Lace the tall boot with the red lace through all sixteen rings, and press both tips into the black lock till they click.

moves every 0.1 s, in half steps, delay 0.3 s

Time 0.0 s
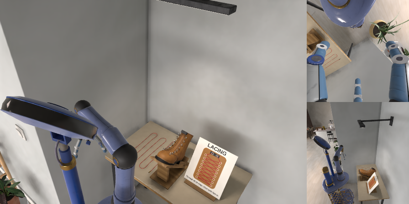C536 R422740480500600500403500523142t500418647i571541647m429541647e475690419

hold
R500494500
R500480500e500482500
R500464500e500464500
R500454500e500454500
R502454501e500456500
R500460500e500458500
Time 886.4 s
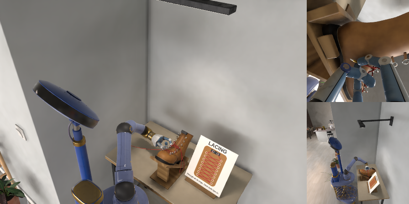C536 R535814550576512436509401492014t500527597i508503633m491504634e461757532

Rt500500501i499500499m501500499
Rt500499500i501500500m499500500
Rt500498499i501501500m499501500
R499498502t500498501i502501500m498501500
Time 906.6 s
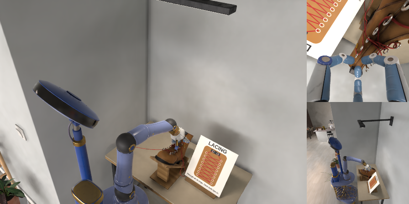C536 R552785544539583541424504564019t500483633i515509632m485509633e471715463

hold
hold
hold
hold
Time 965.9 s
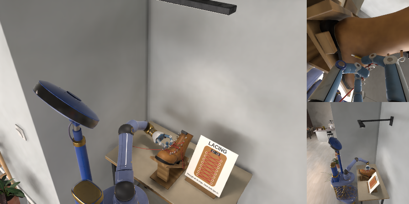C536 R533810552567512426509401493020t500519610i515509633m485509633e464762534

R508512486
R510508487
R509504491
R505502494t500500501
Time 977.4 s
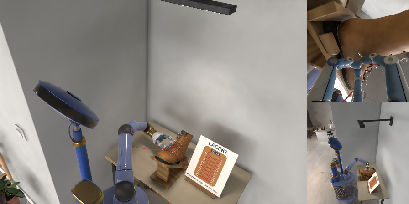C536 R533812552567512426509401493009t500503625i515509632m485509633e463763535

Rt500508492
Rt500507492
Rt500507492
Rt500507491
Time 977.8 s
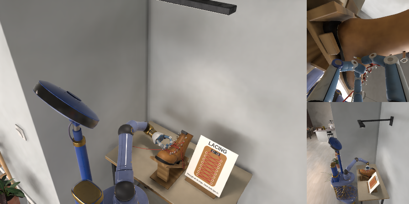C536 R533812552567512426509401493016t500513617i515509632m485509633e463763535

Rt500506492
Rt500506492
R504498495t500505493
R510494492502500501500
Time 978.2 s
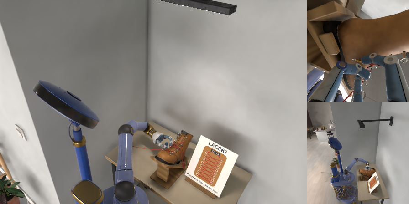C536 R533812552567512426509401493022t500522607i515509632m485509633e463763535

R512494488
R512498488t500501500
R509500491t500500501
Rt500500502
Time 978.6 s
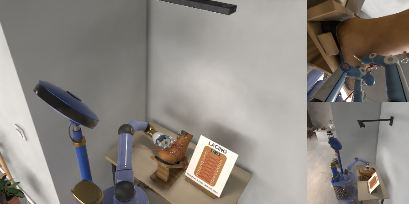C536 R534812551567512426510401492026t500527599i515509632m485509633e464761534

hold
Rt500499498
Rt500499499
Rt500499499
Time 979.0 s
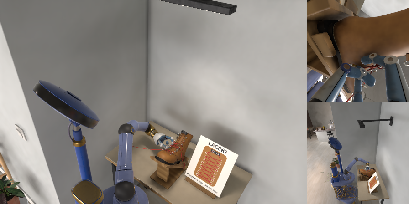C536 R535811550567512427510401492025t500528600i515509632m486509632e464761534

R503500497t500500498
R504500495t500500499
R504500495
R506500496
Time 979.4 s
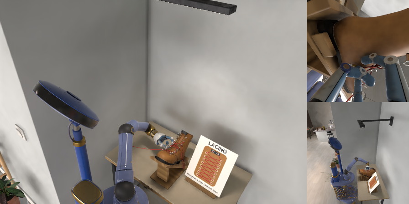C536 R535811550567513426510401492024t500527599i515509632m486508631e464761534

R500500500t500501501
R500500500t500501502
hold
Rt500499498
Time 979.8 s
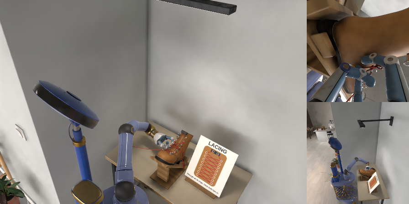C536 R535811550567513426510401492024t500527598i515509632m487508631e464761534

Rt500499499
Rt500499499
Rt500500499
Rt500500499
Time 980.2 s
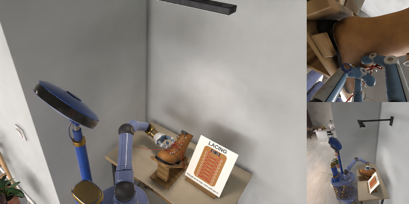C536 R535811550567513426510401492024t500527598i515509632m486508631e464761534

R501500498498498499500t500501500
Rt500500501
Rt500500502
R502500501t500500502
hold
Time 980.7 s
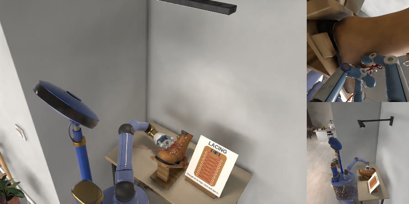C536 R535811550567512427509401493024t500527598i515509632m486508631e464761534

Rt500500498
R501500498t500499498
hold
R500500500t500500499
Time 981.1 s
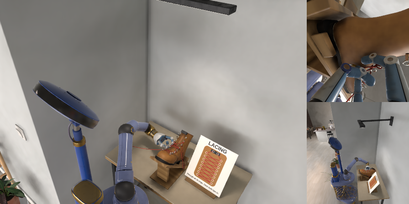C536 R535811550567512427509401493025t500527600i515509632m486508632e464761534

R497500503
R497498503t500501500
Rt500500501
Rt500500502
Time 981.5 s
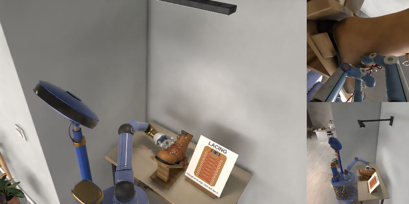C536 R535812550567512427509401493024t500527597i515509632m486509632e464761534

R500500500t500500502
hold
Rt500500498
R499500493t500499498
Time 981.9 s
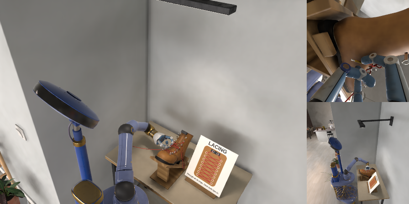C536 R535811550567512427509401493025t500527599i515509632m485509633e463761534

R498502486
hold
hold
R500498500t500501500
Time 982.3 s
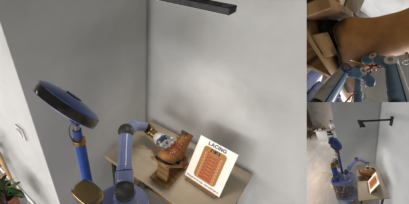C536 R534811549567512427509401493025t500527598i515509632m485509633e463760533

Rt500501501
hold
Rt500501502
R501500498
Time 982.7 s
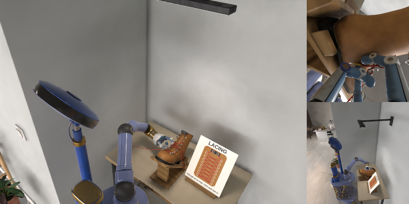C536 R534812549567512427509401493025t500527598i515509632m485509633e463760533

R503500497t500500499
R503500497t500499499
R503500497
Rt500499499
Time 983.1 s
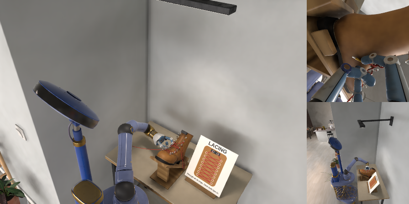C536 R534812548567512427509401493026t500528600i515509632m485509633e463760533

R500500500t500500499
hold
Rt500501501
hold
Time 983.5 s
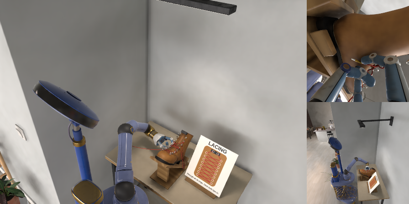C536 R535812548567512427509401493025t500527598i515509632m485508632e463760533

Rt500501502
hold
Rt500499499
Rt500499499
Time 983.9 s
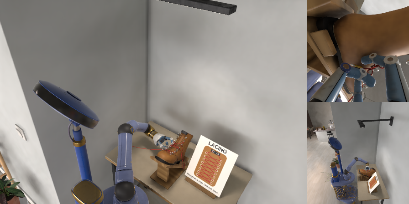C536 R535812548567512427509401493025t500528599i515509632m485509632e463760533

hold
Rt500500499
hold
Rt500501500
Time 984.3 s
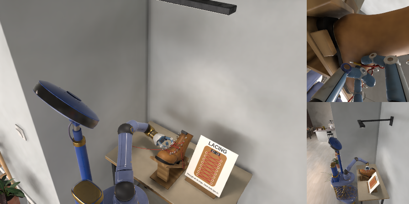C536 R535812548567512427509401493025t500527598i515509632m485509632e463760533

Rt500500501
Rt500500502
Rt500500502
R499498502
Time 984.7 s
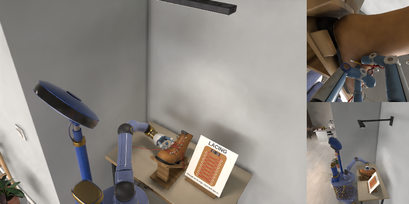C536 R535812548567512427509401493026t500528598i515509632m485509632e463760533

Rt500499498
Rt500499499
R501498498t500499499
R502500496t500500499
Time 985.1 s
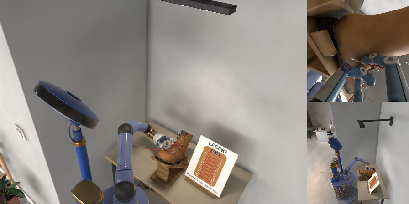C536 R534811549567512427509401493025t500527600i515509632m485509633e463760533

hold
Rt500501500
hold
Rt500500501
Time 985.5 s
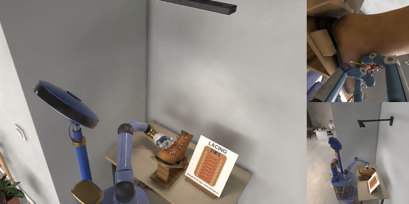C536 R535811548567512427509401493025t500527598i515509632m485509632e463760533

Rt500500502
hold
Rt500500498
Rt500499498
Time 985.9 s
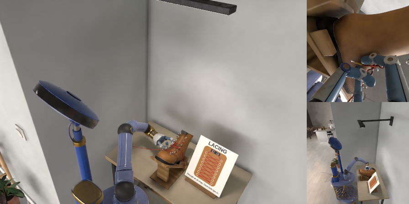C536 R535812548567512427509401493025t500527599i515509632m485509632e463760533

hold
hold
hold
R500498500t500501500
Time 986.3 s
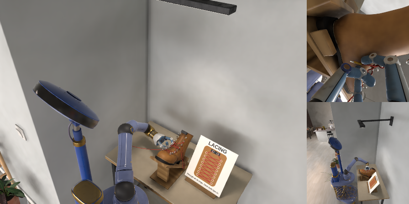C536 R535812548567512427509401493025t500527598i515509632m485509632e463760533

R499498502t500501501
R499498502
Rt500501502
R501498498
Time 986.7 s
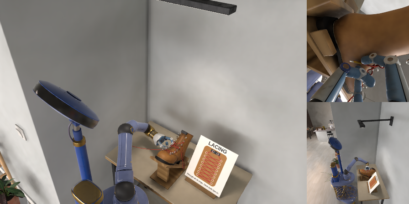C536 R535811548567512427509401493025t500527598i515509632m485509633e463760533

R503498497t500499498
Rt500499499
R501500498t500499499
Rt500500499
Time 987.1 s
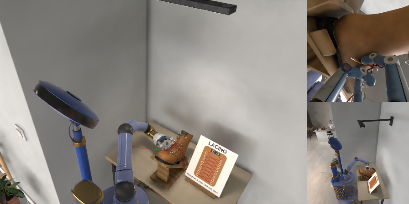C536 R535811548567512427509401493026t500528600i515509632m485509633e463759533

Rt500500499
Rt500501500
Rt500500501
Rt500500502
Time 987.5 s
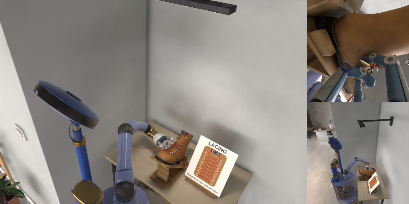C536 R535811548567512427509401493025t500527598i515509632m485509632e463759533

Rt500500502
hold
Rt500500498
Rt500499498
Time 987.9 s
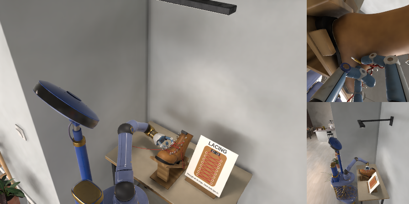C536 R535811548567512427509401493025t500527599i515509632m485509632e463759533

hold
Rt500500499
Ri496498501m503498501
Rt500501500
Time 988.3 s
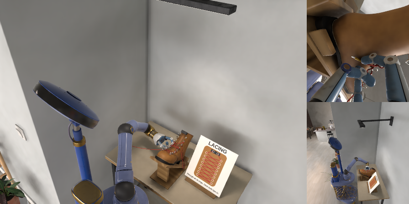C536 R535811548567512427509401493025t500527598i515509632m485509632e463759533

Rt500500501m503498501
Rt500500502i496498501m503498501
Rt500500502i496498501m503497501
Rm503497501
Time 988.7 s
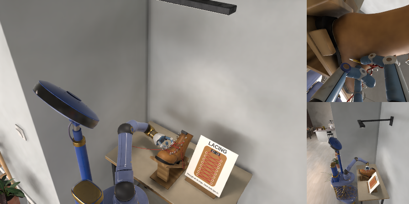C536 R535811548567512427509401493021t500527598i512507633m488507633e463759533

Rt500500498i495498499m503497500
Rt500499499m504496500
Rt500499498i497499499m502497499
hold
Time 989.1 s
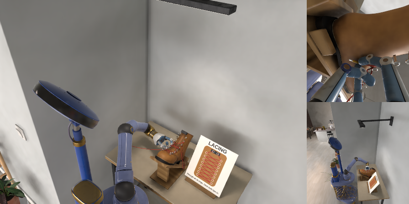C536 R534811548567512427509401493015t500527599i508505634m492505633e463759533

Rm501498499
Rt500501500m501499500
Rt500501501
hold
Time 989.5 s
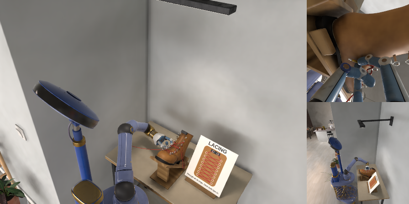C536 R534811548567512427509401493013t500526597i508504634m492504633e463759533

Rt500501502i496499500m503497500
Ri495498498
Rt500499499i495498498
Rt500499499m502498500
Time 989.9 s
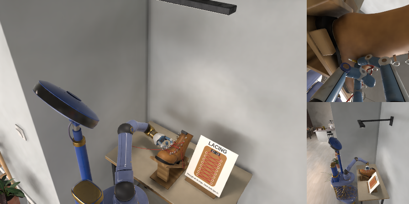C536 R534811548567512427509401493014t500527599i508504634m492504634e463759533

hold
Rt500500499
hold
Rt500501500i495500498
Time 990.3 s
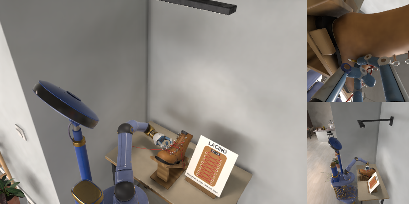C536 R534811548567512427509401493013t500527598i507503635m492504634e463759533

Rt500500501
Rt500500502
Rt500500502
hold
Rt500500498
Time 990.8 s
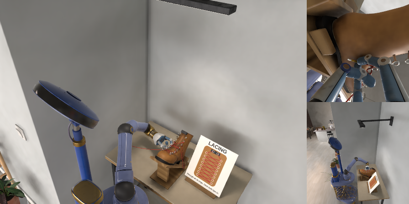C536 R534811548567512427509401493013t500527599i507503635m492504634e463759533

R503502497t500499499m501499500
R502500501t500499499
R499500502t500500499m501498499
R497498503t500500499m502498499
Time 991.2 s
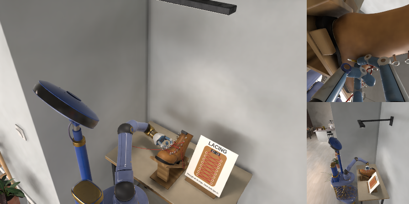C536 R534811548567512427509401493013t500527598i507503635m492504634e463759533

R495496506
R492492507t500500501i497500498m503500499
R492492507t500501502i497499499m501500500
Rt500501502i498499499
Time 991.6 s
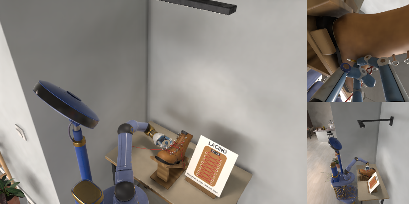C536 R534810550567512427509401493012t500527597i505503634m491502635e463760533

hold
Rt500499498
Rt500499499
Rt500499499
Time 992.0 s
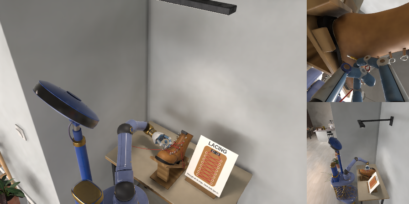C536 R533810550567512427510401493012t500528600i505503634m491502635e462760533

Rt500500499
Rt500500499
R499502502t500483524i501501499m503501498
R499506508t500467532i506503498m498504497
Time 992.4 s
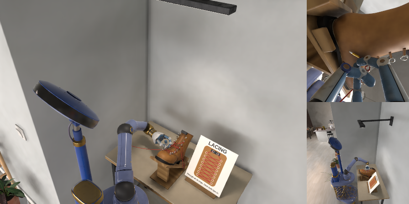C536 R533810550567512427509401493011t500527598i505503634m491502635e462760533

R498508510t500458531i510506499m493507498
Rt500469516i509505499m493506499
Rt500482509m496504499
Rt500494502
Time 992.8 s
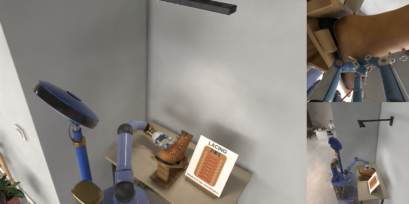C536 R532811552567512427509401493001t500502624i511504634m489505633e462761534

Rt500498500
Rt500502502
R500500500t500504504
Rt500507499
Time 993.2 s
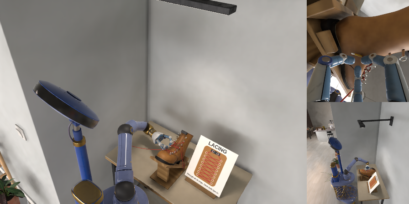C536 R532811552567512427509401493018t500483633i515508633m485509633e462761534

Rt500510495
Rt500510495
Rt500510494
Rt500510494
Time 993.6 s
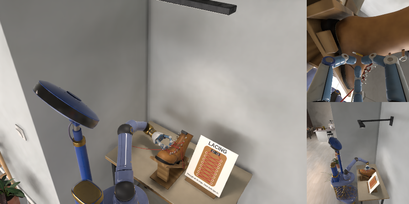C536 R532811552567512427509401493014t500490633i515509633m485509633e462761534

Rt500509494
Rt500509493
Rt500509493
Rt500508493
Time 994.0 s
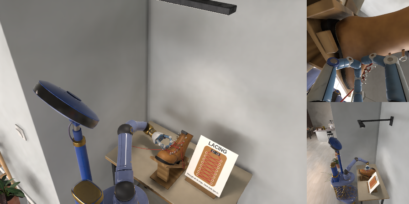C536 R532811552567512427509401493009t500502626i515509633m485509633e462761534

Rt500508492
Rt500508492
Rt500507492
Rt500507491
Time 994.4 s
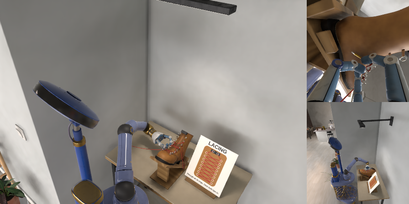C536 R532811552567512427509401493016t500514616i515509633m485509633e462761534

Rt500506491
Rt500506492
Rt500506492
hold
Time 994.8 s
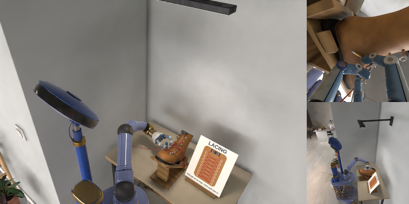C536 R532811552567512427509401493022t500522605i515509633m485509633e462761534

R506504496
R510510492t500501499
R513508491t500501501
R511504490
